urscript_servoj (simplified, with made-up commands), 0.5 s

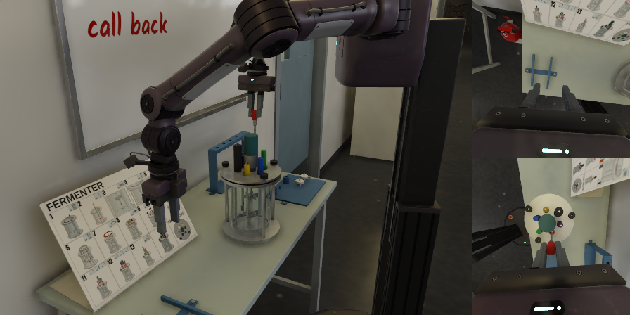R joints 111 37 -117 126 -62 3 -73, 378 -90 400, 4 12 -99, 94 -34 0, 16. L joints 88 43 -124 71 -55 9 -76, 537 349 239, 0 0 -100, -29 -96 0, 44. Torso joints 940. Base. Camera 252 1108 691, 15 -93 -34, -99 -15 -2
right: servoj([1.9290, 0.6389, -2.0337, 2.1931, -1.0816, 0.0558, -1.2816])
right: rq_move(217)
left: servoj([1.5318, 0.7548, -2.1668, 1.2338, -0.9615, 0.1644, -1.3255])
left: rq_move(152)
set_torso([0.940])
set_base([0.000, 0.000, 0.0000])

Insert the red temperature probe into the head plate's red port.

right: servoj([1.7868, 0.6019, -2.1100, 2.1173, -0.9932, -0.0873, -1.3510])
right: rq_move(255)
